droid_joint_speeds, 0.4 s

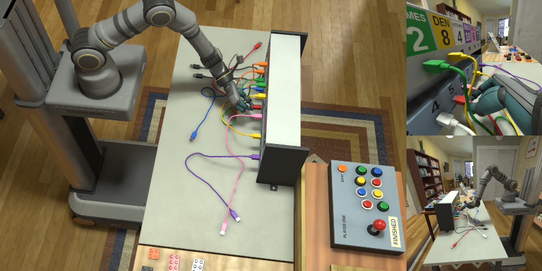R joints -13 52 7 105 77 -55 34, 561 21 87, 77 0 -64, 0 -100 0, 0, tips 12 30 105, 14 48 106, 6 36 62. Torso joints 583. Base. Camera 491 -824 1262, -6 51 -86, 99 12 0

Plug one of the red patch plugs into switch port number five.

[0.00, 0.04, 0.01, -0.11, 0.04, 0.01, -0.08, 1.00, 0.005, 0.046, -0.019, 0.007, -0.043, -0.021, 0.000, 0.000, -0.008, 0.000, -0.001, 0.000, -0.001]
